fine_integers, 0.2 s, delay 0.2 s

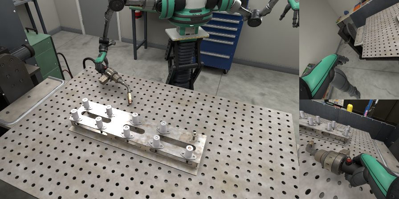R 59 -636 88, 31 22 -93, 71 -70 7, 9, tips 17 39 122, 18 72 124, 4 55 124, -13 70 121, -28 70 109. L 368 465 460, 0 0 -100, -100 0 0, 96, tips 15 12 123, 21 -106 124, 4 -106 125, -13 -107 122, -28 -104 102. Base. Camera 1398 -648 916, -74 19 -64, 24 97 0
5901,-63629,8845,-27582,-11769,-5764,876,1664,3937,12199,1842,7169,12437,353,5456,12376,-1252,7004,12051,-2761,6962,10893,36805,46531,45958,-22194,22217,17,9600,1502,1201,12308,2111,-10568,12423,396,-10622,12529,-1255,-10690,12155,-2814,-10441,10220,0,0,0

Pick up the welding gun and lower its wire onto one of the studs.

5900,-63695,17378,-27544,-11777,-6096,0,1801,6826,10681,2041,5687,12137,484,4484,11928,-1252,6580,12055,-2821,6872,10894,36775,46783,45849,-22205,22231,-14,9600,1502,1201,12308,2111,-10568,12423,396,-10622,12529,-1255,-10690,12154,-2814,-10441,10220,0,-4,1
